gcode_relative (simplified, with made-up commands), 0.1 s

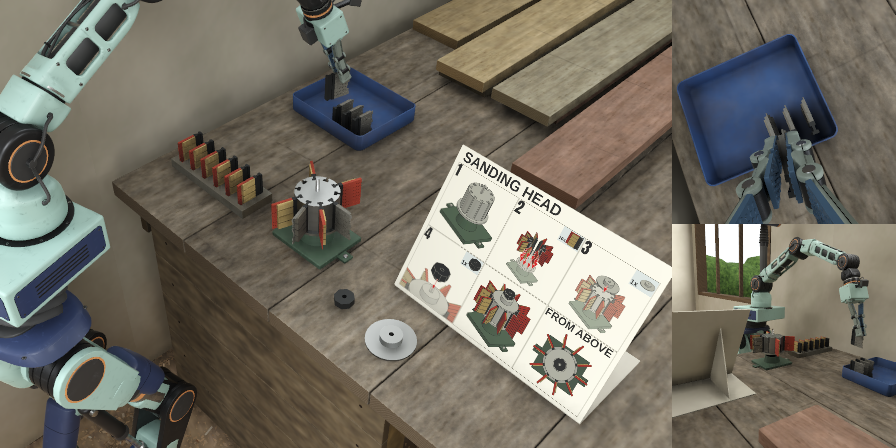R 747 -206 176, 33 -14 -93, -42 -91 -1, 8. Base. Camera -578 -928 1105, 65 35 -68, 50 -87 3

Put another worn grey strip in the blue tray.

G91 G1 X16.1 Y10.4 Z-7.5 A0.2 B-0.1 C2.5 S0.0
